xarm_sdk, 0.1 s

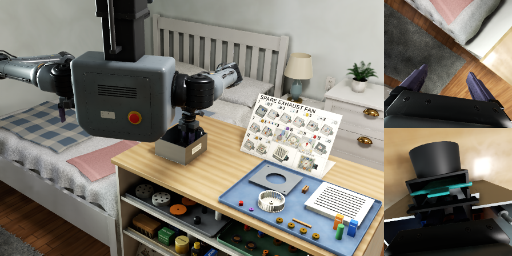R 525 -111 30, 1 0 -100, -38 -93 0, 25. L 331 401 181, 1 0 -100, 0 -100 0, 94. Base. Camera -1273 -488 1004, 88 18 -44, 20 -98 2
right.set_servo_cartesian([524.8, -111.1, 30.4, -180.0, -0.4, -22.1])
right.set_gripper_position(225)
left.set_servo_cartesian([331.1, 400.7, 181.4, -180.0, -0.4, -0.2])
left.set_gripper_position(850)
base.move(0.0, 0.0, 0.0)

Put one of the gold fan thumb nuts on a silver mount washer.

right.set_servo_cartesian([524.7, -111.0, 33.5, -180.0, -0.5, -22.1])
left.set_servo_cartesian([331.3, 400.8, 181.3, -180.0, -0.4, -0.2])
